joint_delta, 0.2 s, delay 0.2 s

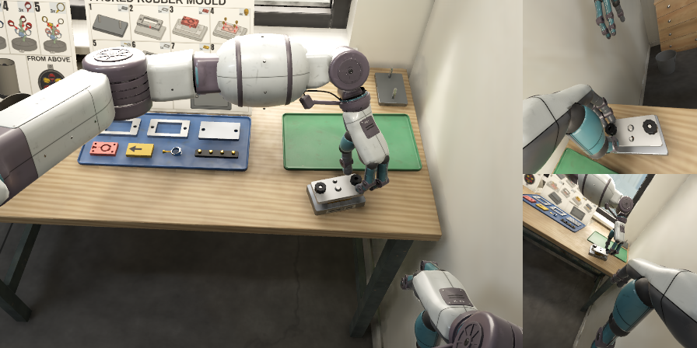R joints 92 12 -65 82 78 -71 -21, 738 199 176, 0 0 -100, 14 99 0, 119, tips 21 -14 152, 30 130 154, 6 130 155. L joints 67 64 -40 71 102 -72 -62, 721 577 69, -3 1 -100, -57 82 3, 29, tips 21 -33 153, 33 -83 154, 9 -83 154. Torso joints 471. Base. Camera 475 -55 916, 3 61 -79, 100 -4 1

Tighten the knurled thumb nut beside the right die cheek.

R500500500499500500500500t500500500i500500500m500500500 L433587477658339728968500t500500500i500499500m500499500 B500500500
